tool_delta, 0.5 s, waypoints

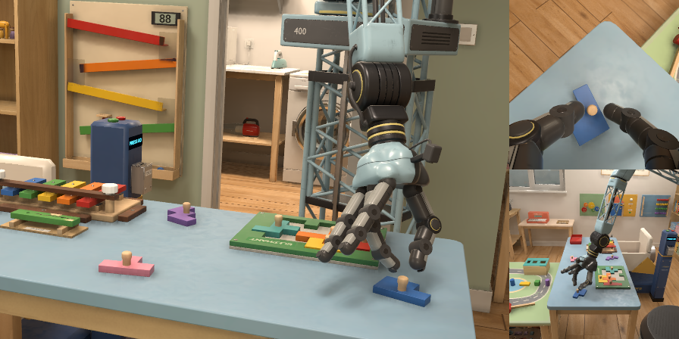R 244 324 932, 13 88 -46, -90 -9 -43, 23, tips 0 -24 176, 30 123 159, 0 22 178, -30 122 160. Camera 388, 1 21 98, 100 -6 0

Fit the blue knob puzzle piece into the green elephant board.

R488498524500500500499t500500500i500502498m500500500r500504496
